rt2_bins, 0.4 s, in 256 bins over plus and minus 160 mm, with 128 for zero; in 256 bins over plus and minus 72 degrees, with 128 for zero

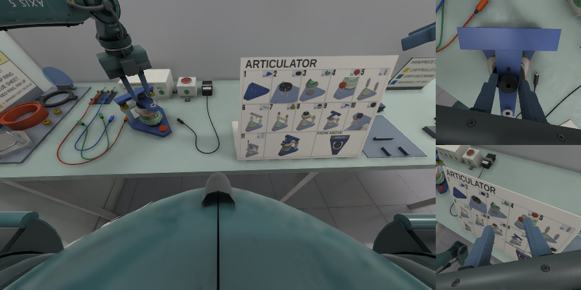R 412 -351 317, 54 46 -71, 64 -77 0, 44. L 515 245 140, 0 0 -100, 59 -81 0, 32. Base. Head 0 52. Camera 104 0 403, 62 0 -79, 0 -100 0

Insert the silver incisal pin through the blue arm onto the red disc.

0 128 128 128 128 128 128 152 128 128 128 128 128 214 181 128 128 128 128 128
